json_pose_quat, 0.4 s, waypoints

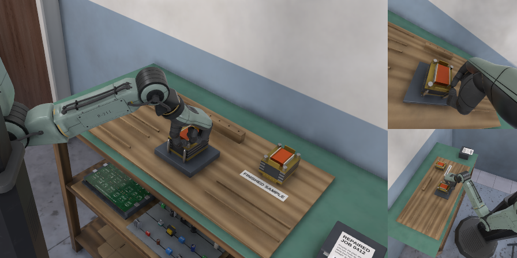R 153 -490 93, 1 0 -100, 31 -95 0, 0, tips 21 43 129, 24 68 131, 8 54 76, -13 52 68. Base. Camera -632 -324 744, 79 -18 -59, -16 -98 9
{"arm": {"position": [0.153, -0.490, 0.093], "rotation": [0.002, 0.987, 0.159, 0.002], "gripper": 0.000, "thumb": [0.021, 0.043, 0.129], "index": [0.024, 0.068, 0.131], "middle": [0.008, 0.054, 0.076], "ring": [-0.013, 0.052, 0.068]}, "base": [0.000, 0.000, 0.000]}

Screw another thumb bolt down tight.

{"arm": {"position": [0.152, -0.490, 0.092], "rotation": [0.000, 0.992, 0.126, -0.001], "thumb": [0.025, 0.059, 0.120], "index": [0.028, 0.053, 0.122], "ring": [-0.013, 0.052, 0.067]}, "base": [0.000, 0.000, 0.001]}
